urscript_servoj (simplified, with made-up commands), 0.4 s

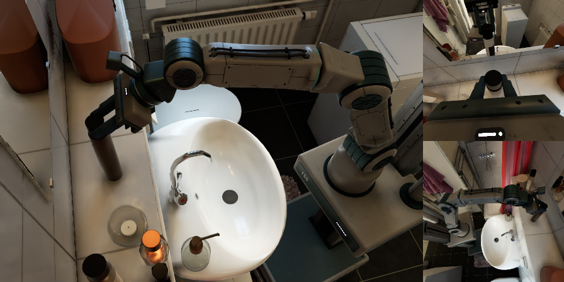R joints 1 23 -23 65 16 43 -9, 728 -187 1427, 75 -21 -63, -27 -96 0, 35. Torso joints 616. Camera 741 287 2040, -27 -47 -84, -90 44 4
servoj([0.0219, 0.3979, -0.3983, 1.1274, 0.2809, 0.7584, -0.1613])
rq_move(173)
set_torso([0.616])

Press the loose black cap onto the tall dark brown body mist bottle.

servoj([0.0355, 0.4603, -0.3917, 1.0948, 0.2844, 0.8006, -0.1569])
rq_move(187)
set_torso([0.614])
